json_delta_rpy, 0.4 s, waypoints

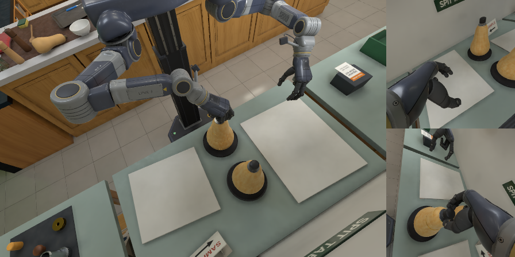R 415 -3 244, 0 -1 -100, 57 82 -1, 35, tips 15 22 125, 24 72 126, 7 72 126, -10 40 66, -22 39 59. L 440 308 217, -6 -35 -93, -98 18 0, 70, tips 15 -5 124, 24 -89 125, 6 -89 125, -10 -40 66, -21 -39 60. Base. Camera 757 -199 866, -48 11 -87, 45 88 -14

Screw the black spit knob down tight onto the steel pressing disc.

{"right": {"position": {"x": 2.0, "y": -0.4, "z": 0.0}, "rotation": {"roll": 0.3, "pitch": 0.0, "yaw": 33.7}, "grip": 0.37, "thumb": {"thumb_x": -0.1, "thumb_y": 0.2, "thumb_z": 0.0}, "index": {"index_x": 0.0, "index_y": -0.1, "index_z": 0.0}, "ring": {"ring_x": 0.0, "ring_y": 0.0, "ring_z": 0.1}, "little": {"little_x": 0.8, "little_y": -0.7, "little_z": 0.6}}, "left": {"position": {"x": 0.2, "y": -0.2, "z": -0.1}, "grip": 0.72, "thumb": {"thumb_x": 0.0, "thumb_y": 0.4, "thumb_z": 0.0}, "index": {"index_x": 0.0, "index_y": 0.6, "index_z": 0.0}, "ring": {"ring_x": 0.0, "ring_y": 0.0, "ring_z": 0.1}, "little": {"little_x": 0.1, "little_y": -0.6, "little_z": -0.2}}, "base": {"forward": -0.1, "left": 0.1, "turn_left": 0.0}}
